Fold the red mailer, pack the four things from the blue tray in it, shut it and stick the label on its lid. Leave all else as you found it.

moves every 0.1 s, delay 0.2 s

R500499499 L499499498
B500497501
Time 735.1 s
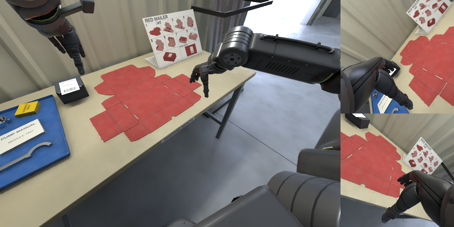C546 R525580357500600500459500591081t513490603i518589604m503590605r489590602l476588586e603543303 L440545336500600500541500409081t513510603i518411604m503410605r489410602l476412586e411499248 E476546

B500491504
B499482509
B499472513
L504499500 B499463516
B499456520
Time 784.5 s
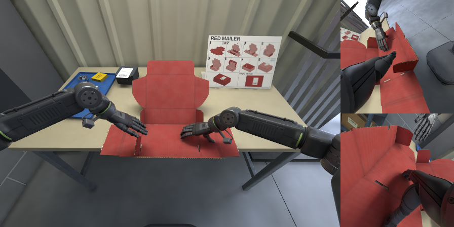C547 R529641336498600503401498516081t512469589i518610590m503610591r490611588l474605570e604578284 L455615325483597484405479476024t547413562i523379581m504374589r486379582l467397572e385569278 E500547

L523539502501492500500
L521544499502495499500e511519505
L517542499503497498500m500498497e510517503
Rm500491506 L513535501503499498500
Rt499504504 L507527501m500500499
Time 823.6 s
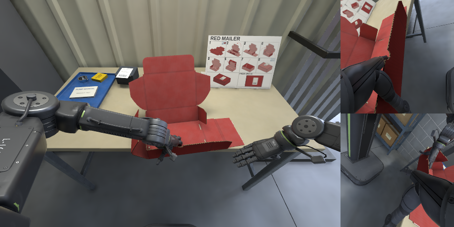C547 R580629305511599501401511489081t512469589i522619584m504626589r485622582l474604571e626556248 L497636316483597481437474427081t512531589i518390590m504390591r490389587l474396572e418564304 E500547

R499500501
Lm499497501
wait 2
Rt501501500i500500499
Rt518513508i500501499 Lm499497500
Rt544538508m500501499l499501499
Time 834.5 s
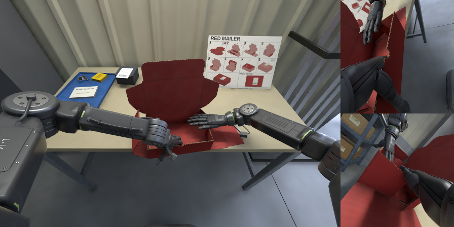C547 R537637345457590500410457511023t542589562i522620582m503629585r485621582l467604571e604582281 L497637316483597481436475427081t512532589i518390590m504389591r490389587l474395570e418564304 E500547

Rt508496502
Rt510496502 L498503497
R499508496500499501500t511495502 L499490496499500500500
Rt511495502 L500475496501500498500
R498507496t512495501 L501462497503501497500m500503502
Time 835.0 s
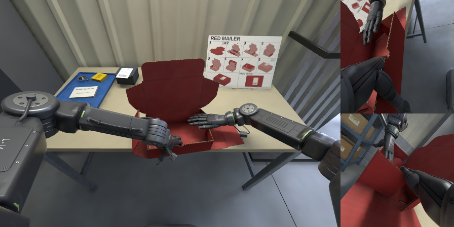C547 R537637345457590500410458512023t541589562i522620582m503629585r485621582l467603572e604582281 L497636316483597481437474427081t512532589i518390590m504390591r490389587l474395570e418564304 E500547

R498508496500499501500t513494501l499500500 L499459498505502495500m500493496
R498507496500500502500t512494500 L486462499508507491500m500490495
Rt510495500 L471467502511513487500
R497506497499500502500t508496500 L461470503513517484500m500496498e435488457
L456473504514518483500m500499499
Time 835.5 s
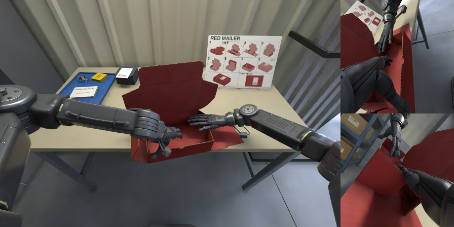C547 R537637345455589499411456512027t551585563i522620582m503629585r485621582l466603571e604583281 L495620315491599490431487429081t512532589i518390590m504392592r490389587l474395570e410558301 E500547

Rt505497500 L452480504514516481500
R498507496500499501500t503498501 L449487505513515480500
R498507497500500502500t503498501l501500500 L453493505511512481500t498500500
Rt504497501 L460495506509509484500
R499507499499500501500t501499501 L466497507508506486500
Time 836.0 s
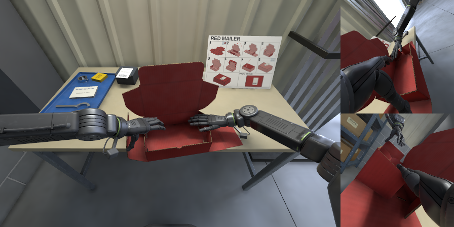C547 R537637344453588499412454513027t552585562i522620582m503629585r485621582l466603571e604583281 L475611318520598510416522450081t513532589i518390590m504390591r490389587l474395570e383555277 E500547

Rt501499501e496508499 L467501510507505487500
R499506499499499501500t499500501 L463508513507505487500t497499500
L458515516507505486500
R499506499499499502500e495510499 L455520519507505485500t497499499e497529481
R499506499498500502500t499500501e495510498 L458519519506504486500t500500499e500526489
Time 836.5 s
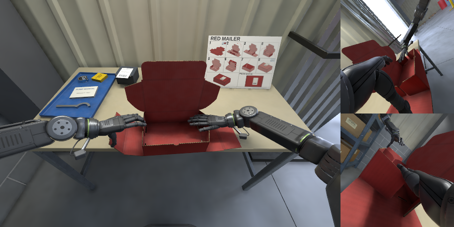C547 R537637344452588499413453513026t551586562i522620582m503629585r485621582l467603571e604585281 L460611322542589518419545463081t512531589i518390590m504390591r490389587l474395570e373559258 E500547

Rt498500501 L472513512504502491500e501518494
Lt501501499
Rt498501500l499500500 Lt501501499
Rt498501500
Rt498501499 Lt500501500
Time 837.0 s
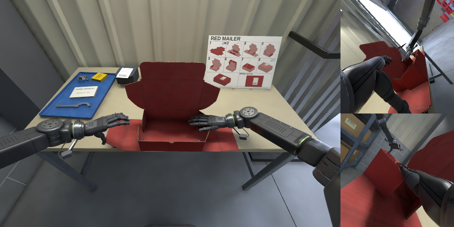C547 R537637344451587499414451514026t548586563i522620582m503629585r485621582l467603571e604587279 L447616327555581521425559470081t512531588i518390590m504390591r490389587l474395570e373568253 E500547

Rt499501499
hold
Rl500499501 L500501501
hold
L501501501
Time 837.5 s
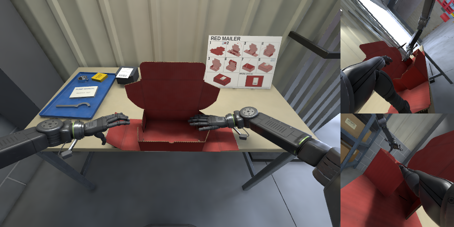C547 R536637344451587499414451513025t547587562i522620582m503629585r485621582l466603571e604587279 L447617327555581521425559470081t513531589i518390590m504390591r490389587l474395570e373568253 E500547

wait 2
Rl501500500
hold
Lt500499501i500501501
Lt500495505i500507506m500504503r500502502
Lt500488510i500514511m500509508r500506506l501503504
Lt499483512i500515511m500517512r500515512l501509510
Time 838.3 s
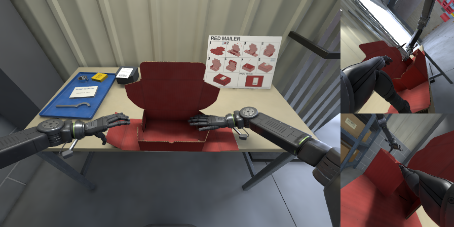C547 R536637344451587499414451513025t547587562i522620582m503629585r485621582l467603572e604587279 L447617328555581521425559470081t513531589i518391591m504390591r490389587l474395570e373569253 E500547

Lt498485509i500514508m500513509r500517512l501512511
Rl499501500 Lt500489506i500510505m500512507l501513511
Rt500499500 Lt501493503i500505502r500508504l501508506
Lt501495502
Rl499501499 Lt500499500l501502501
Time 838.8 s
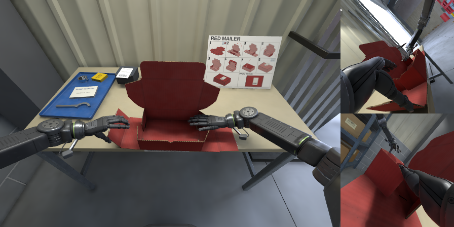C547 R536637344451587499414452513025t547587562i522620582m503629585r485621582l467603571e604587279 L447617328555581521425559470081t513512603i518410604m504408604r490407601l476409583e373569253 E500547

Rt502499500
Rt504499500
L500500497499497502500l500501501
R499505498t503499500l500499501 L501502493497491507500
Rl501499501 L502503489495486510500l500500501
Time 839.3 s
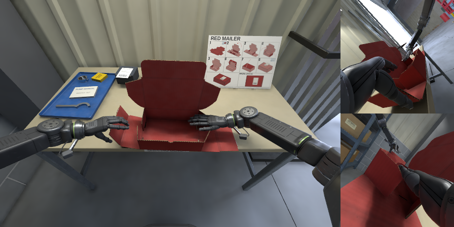C547 R537637344451587499414452514025t547587562i522620582m503629585r485621582l466605570e603587280 L447617328555581521425559470081t513510603i518413605m504410605r490410602l477412585e373569253 E500547

Rt499500500 L502503488494483512500
Rt501500501 L503504490493484512500
Rl500499501 L504506496492487512500
Rt501500501 L505510502491490513500
Rt498501500l500499501 L504513506489491514500
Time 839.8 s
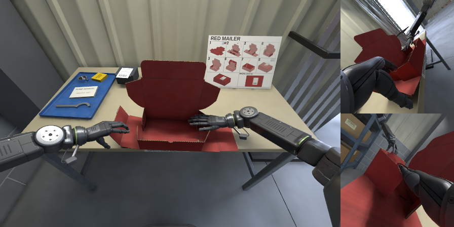C547 R536637344451587498414451514026t548587562i522620582m503629585r485621582l467604571e603587280 L447619324535591523425542449081t513510603i518413605m504410606r490410602l477414587e371563249 E500547

Rt497501500 L507514508489491515500
Rt498501500 L514513510491492513500
Rt499500500 L523510511493494510500
L531506507
L534502500
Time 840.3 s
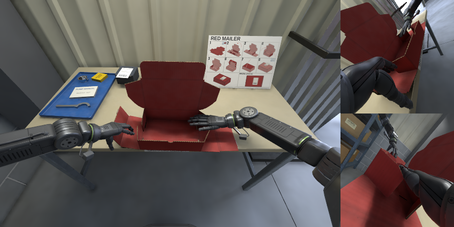C547 R536637344451587499414452513025t546588563i522620582m503629585r485621582l467603572e604587280 L451626326514598511427518434081t513510603i518412605m504410606r490410602l477413586e374562259 E500547

L534500491
Rt500501500 L529499485
L520499484500500501500i500497499
Rt501500500 L511499486499500501500
L507499488498500502500i501497499
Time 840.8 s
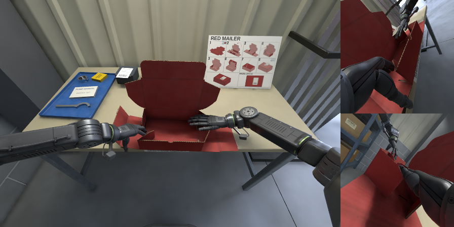C547 R536637344451587499414452513024t545588563i522620582m503629585r485621582l467603572e603587279 L464627324510599509428514432081t513510603i517413605m504410606r490410602l477413586e379567269 E500547

L504496491
Rt501499500 L501489501501501499500
Rt502499500 L497479510503501497500
Rt502499500 L494468514504502496500i501501500
Rt502500500 L492462512505503495500
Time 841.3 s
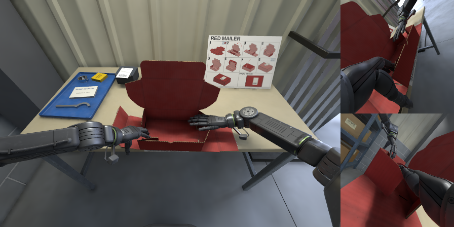C547 R536637344451587499414452514025t545588562i522620582m503629585r485621582l467603572e603587279 L466624321509599509427513432081t513510603i518409604m504410606r490410602l477413586e380567270 E500547

L488461510506505492500i500501500
L484466508507507490500
Rt501499500 L479470509509509488500
Rt501500500 L479475508509509489500
Rl499501500 L485484506506505492500
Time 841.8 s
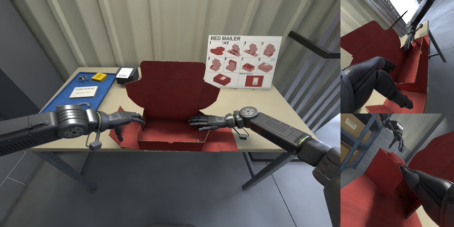C547 R536637344451587499414452513025t547587562i522620582m503629585r485621582l467603572e603587279 L462608326521596516425527440081t513510603i518411604m504410606r490410602l477413586e376561264 E500547

L493493503503502496500
hold
Rl500501499
hold
Rt500500501
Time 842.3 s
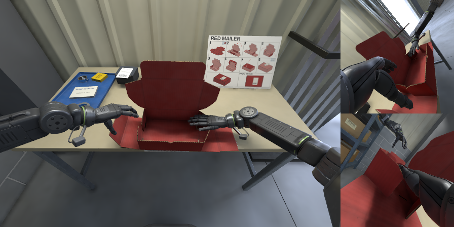C547 R536637344451587499414452513025t547587562i522620582m503629585r485621582l466604570e603587280 L457602329531593522424538447081t513510603i518411604m504410606r490410602l477413586e373559257 E500547

hold
Rl500499501
Rt499500500
hold
hold
Rl500499501
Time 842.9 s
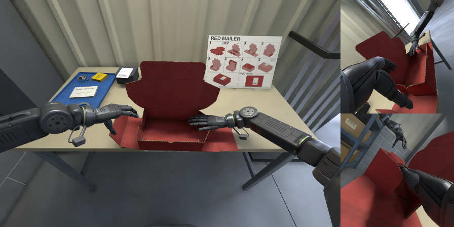C547 R536637344451587499414452513025t546587563i522620582m503629585r485621582l466604571e603587279 L457603329531593521424538447081t513510603i518411604m504410606r490410602l477413586e373559257 E500547

Rt501500500
Rl501499501
Rt501500500
Rt501499500
Rt502499500
hold
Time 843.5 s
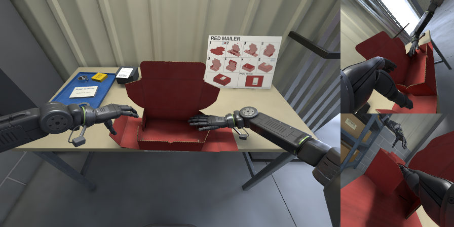C547 R536637344451587499414452513025t546587563i522620582m503629585r485621582l467603572e603587280 L457603329531593521424538447081t513510603i518411604m504410606r490410602l477413586e373559257 E500547

Rt502499500l499500500
hold
hold
Rt501500500
Rt502499500
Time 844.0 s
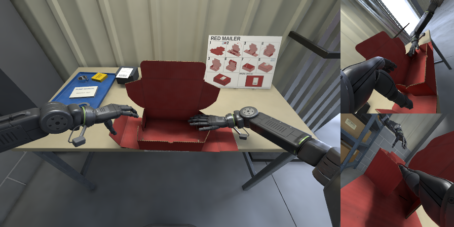C547 R536637344451587499414452514025t546587562i522620582m503629585r485621582l466603572e603587279 L457603329531593521424538447081t513510603i518411604m504410606r490410602l477413586e373559257 E500547

Rt501500500
hold
Rl500500499
hold
Rl500500499
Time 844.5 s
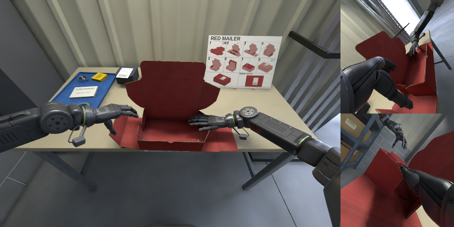C547 R536637344451587499414452513025t548587562i522620582m503629585r485621582l466603572e603587280 L457603329531593521424538447081t513510603i518411604m504410606r490410602l477413586e373559257 E500547

L500501500
Rl500500501 L493510497498498503500
L482522494496495506500
L478533493494494508500
L482538494493493508500
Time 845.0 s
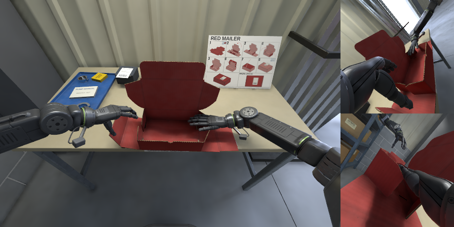C547 R536637344451587499414451513025t548587562i522620582m503629585r485621582l466603571e603587279 L455605328529594520424535445081t513510603i518411604m504410606r490410602l477413586e373559257 E500547

L489541496493494508500
L494542499494495508500
L505535502495496508500
L518525506495496506500
L529513505497497504500
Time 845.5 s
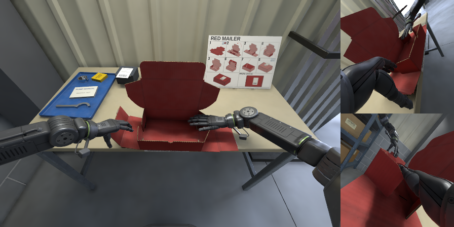C547 R536637344451587499414452513025t547587562i522620582m503629585r485621582l466603572e603587280 L449623326516598513426520436081t513510603i518411604m504410606r490410602l477413586e373562256 E500547

Rt499500500l501501500 L534505502
L535501495
L533500487e511509517
Rl500499501 L525499483499500501500
Rt499500500 L515498483498500502500
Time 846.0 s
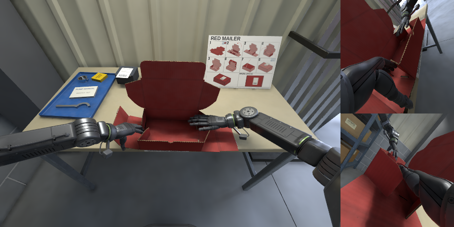C547 R536637344451587499414452513025t545588562i522620582m503629585r485621582l467604571e603587279 L462628326511599509428514432081t513510603i518411604m504410606r490410602l477413586e379568268 E500547

Rt501500500 L508498485498500503500
Rl499501499 L506498486498501503500
Rl499500499 L504498490498501502500
Rt501499500l499501499 Li500502500
Li500503501
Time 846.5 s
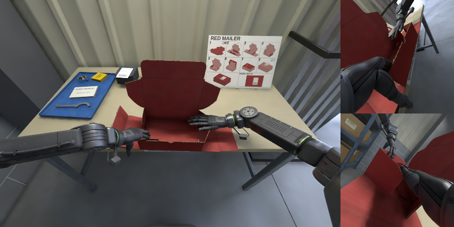C547 R536637344451587499414452514025t546588562i522620582m503629585r485621582l467604571e604587279 L468627320507600507427510432081t513510603i518411604m504410606r490410602l477413586e381569271 E500547

Rl499500500 Li500504501
Rt500500501l499500500 L500500499i500505502
Rt501500500 Li500505502
Rl500500499 Li501506502
Rt501499500
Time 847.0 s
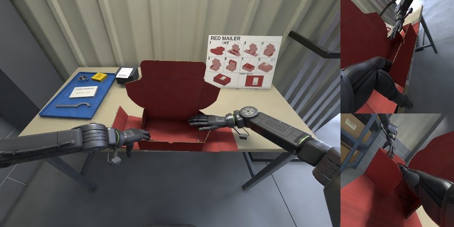C547 R536637344451587498414452514025t546587563i522620582m503629585r485621582l466604570e603587279 L468627319507600506427509432081t513510603i517414605m504410606r490410602l477413586e381569271 E500547

Rt502499500l501499501
Rl501499501
Rl500500499 L499496502501500499500i500502500
Rt502499500l500501498 L496487509503500497500
Rl500501497 L492476514505501495500
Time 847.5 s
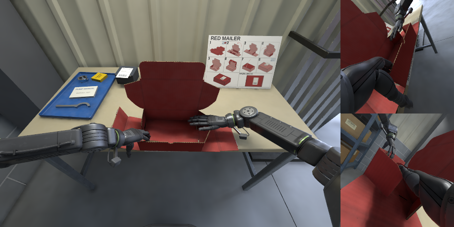C547 R536637344451587498413452514025t546587562i522620582m503629585r485621582l467602574e603587279 L468627319507600506427509432081t513510603i518418606m504410606r490410602l477413586e381569271 E500547

Rt502499500l500501497 L488465513505502494500
Rt503499500l499502496 L481463509506503494500i500499500
Rl499502496 L471469506506504493500i500495499
Rl499503495 L460480504507505491500i500492498
Rt500500501l499503494 L450489503507505490500
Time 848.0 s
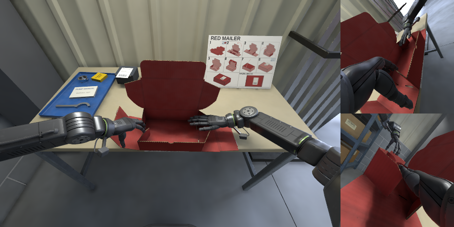C547 R536637344451587498414452514025t548587562i522620582m503629585r485621582l467602574e603587279 L462615324515598513426520435081t513510603i518419606m504410606r490410602l477413586e377564266 E500547

Rl498503494 L447496505508506490500i500496499
Rt499500500l498503493 L450501508507508490500
Rt499500500l499503493 L456504512507510490500
Rt499500500l499503494 L460506516507513490500
Rl500502494 L462509520507516489500
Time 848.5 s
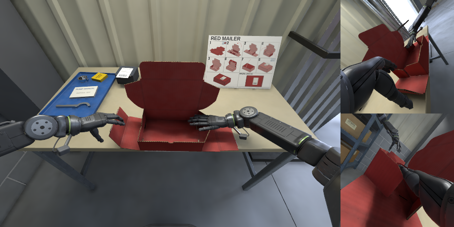C547 R536637344451587498414452514025t546587563i522620582m503629585r485621582l466605569e603587280 L441611327531593521424537446081t513510603i518411604m504410606r490410602l477413586e371559248 E500547

Rl499502494 L466513523506518489500
Rl500502495 L472520525506519489500e514529536
Rl500500498 L479528527505519491500e522539545
L486533526503518493500e530544547
Rt501500499l500499501 L494525517501512496500
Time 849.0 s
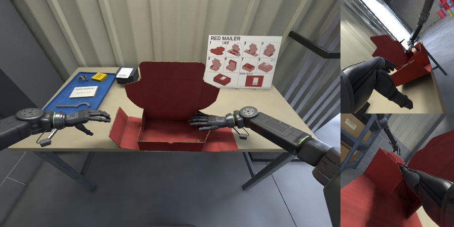C547 R537637344451587498414452514025t545587563i522620582m503629585r485621582l465608562e603587280 L425617336551584518421554471081t513510603i518411604m504410606r490410602l477413586e373565255 E500547

Rl500499502
Rl501499503
Rl501499503
Rl501499503
Rl500499503
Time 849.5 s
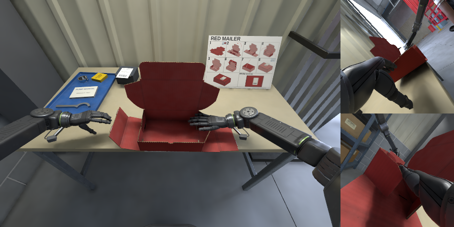C547 R536638344451587499414451514024t545588562i522620582m503629585r485621582l466607565e603587279 L423625342558581512421559483081t513510603i518411604m504410606r490410602l477413586e381577267 E500547

Rl500498503
Rt502499501
Rt501499501
Rt500499501l500500501
Rt499500500l500500501
hold
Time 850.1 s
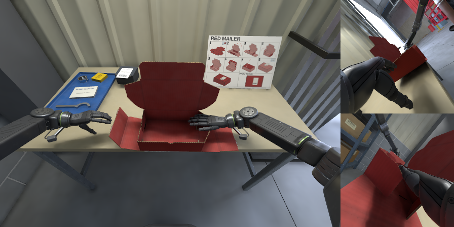C547 R536638344451587498414452514025t546587562i522620582m503629585r485621582l466604569e603587279 L423625342558581512421559483081t513510603i518411604m504410606r490410602l477413586e381577267 E500547

Rl500498503
Rt499500500l501497504
hold
Rl500499501
Rt502500500l500499501
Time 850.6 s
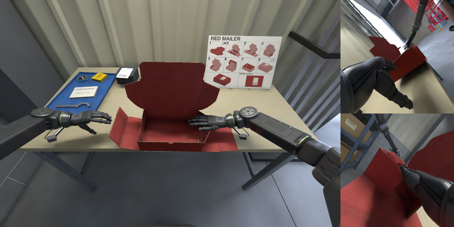C547 R536638344451587498414452514024t543588562i522620582m503629585r485621582l467603572e603587279 L423625342558581512421559483081t513510603i518411604m504410606r490410602l477413586e381577267 E500547

Rt501500500
Rt501500500
Rt499500500
hold
Rl499500500
Rl499500499
hold
Rl500501499
Rl500502498
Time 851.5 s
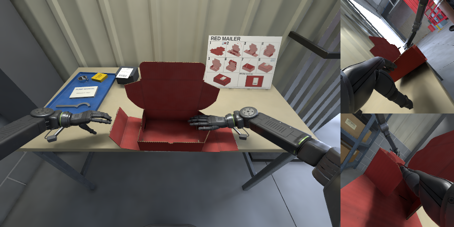C547 R536638344451587499414452514024t541588562i522620582m503629585r485621582l466602573e603587279 L423625342558581512421559483081t513510603i518411604m504410606r490410602l477413586e381577267 E500547

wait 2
L512502498t500497501i500503501m500501500r500501500l500501501
L524503497500499500500t500494501i500506501m500505499r500505500l500504502e500508495
L530496497i500506501m500505500e500509493
Rl500500501 L529486498m500505500r500505500e499507492
L528480499500500499500m500503500e501508496
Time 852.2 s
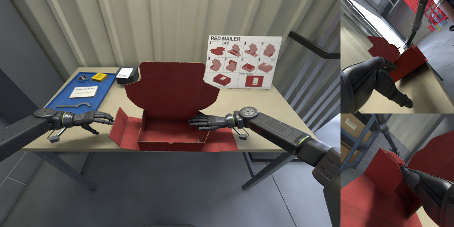C547 R536637344451587499414452514024t541588562i522620582m503629585r485621582l466604571e604587279 L427626341557581512421559483081t513508604i517414605m504412605r490412602l477415587e381578266 E500547

L528480499501501498500e503510498
Rl501498502 L530482500501502496500e506513500
Rl501498503 L531484500501502495500e507513503
Rl500498501 L533489500501502494500e509515505
Rl500500499 L534492500501502493500e512519505
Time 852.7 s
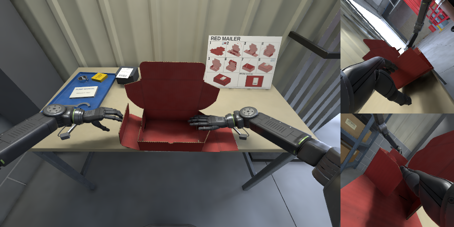C547 R536638344451587499414452513024t541588562i522620582m503629585r485621582l467603572e603587279 L440619341559580512422560483075t513504604i517418605m504417605r490416602l477417588e382582264 E500547

Rl499502497 L535497500501502493500
Rl500501499 L536500500501502494500
L535504500501501497500
Rl500500501 L534506499500501501500
L532509499500501505500
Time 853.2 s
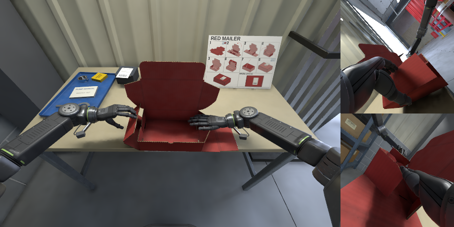C547 R536637344451587499414452514024t542588562i522620582m503629585r485621582l467603571e603587279 L456615341567574511428568487075t513504604i517418605m504417605r490416602l477417588e387590267 E500547

Rl499500499 L529510500499502508500t500498501
Rt501500500 L519507500499502507500
hold
Lt500496501
Lt500495501
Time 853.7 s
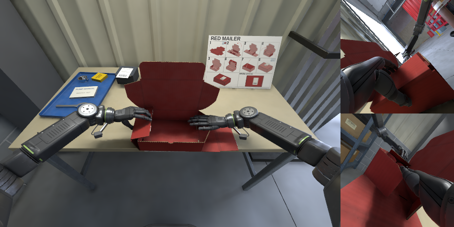C547 R536637344451587499414452513024t542588562i522620582m503629585r485621582l466602573e603587279 L469619342562578509423563488077t513507604i518417605m504417605r490416602l477417588e391592272 E500547

Rl500502497
L502500500500500501500t500497501i500503500m500503500r500503500l500498499
L505505502500501504500t500499500i500506500m500506500r500505500l499500500
Rl499502496 L508509503499502508500
Rl499502496 L509512503499502511500i500506500m500505500r500505500e506492514
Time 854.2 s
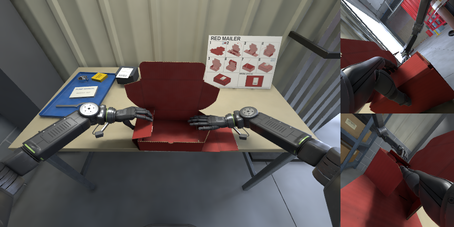C547 R536637344451587499414452513024t542589562i522620582m503629585r485621582l467602573e604587279 L469619342561579509422561488076t512506604i517417605m504417605r490417602l477417588e391592272 E500547

Rl499502496 L507512502499502512500t500496501i500501500m499500500r500506500e504489514
Rl499502495 L505511501499502514500t501488502i500503500m500501500r500506500l501505502
Rl499503495 L503511501498503516500l501509503
Rl499503494 L502511501498503516500i500504500m500503500r499503500l501509503
Rl499503494 L502511501499503516500t500492501i500504501r500501500
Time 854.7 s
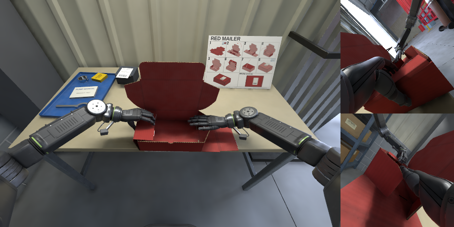C547 R536637344451587499414452513024t542589562i522620582m503629585r485621582l466603572e603587279 L472624343548588505413548490069t512505604i518423605m503422605r490426602l476418589e393588278 E500547

Rl499503494 L502511501499502517500i500504500r500502500l500503501
Rl500502495 L502511500499502517500t499495500i500504500m500502500r500503500
Rl500502494 L501510500499503517500
Rl500502494 L500511500499503517500l500501500
L499513500499503516500
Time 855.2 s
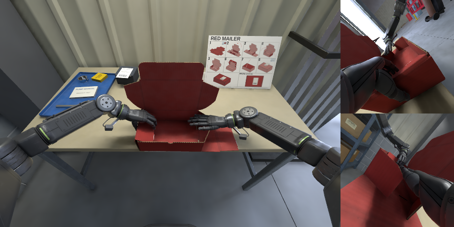C547 R536637344451587499413452513024t542589562i522620582m503629585r485621582l466606568e603587280 L472629343524597502403524493059t513497605i518427605m503425605r490428602l477428592e396583284 E500547

Rl500499498 L497514499498502516500
Rl500499500 L496514499498502514500t500496500i500505500r500502501
Rl500499501 L496513499498503512500t501495501i500506501r500504501
Rl500499502 L496512499499503509500t501493501i500507501r500503501
Rl500499503 L496513499498502507500
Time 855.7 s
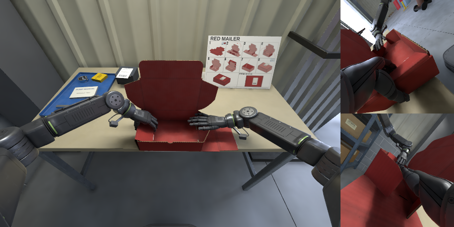C547 R536638344451587498414452513024t542589562i522620582m503629585r485621582l466607563e603587280 L471631344502600501400502497062t512498604i518423605m503425605r489422602l477425591e399579290 E500547

Rl500499504 L495513499t500492501m500502500r500502500
Rl500499504 L495513499t500495501i500508501r500501500l500505502
L493512499497501501500
Rl500499503 L492511499497501498500
L491510499497500495500
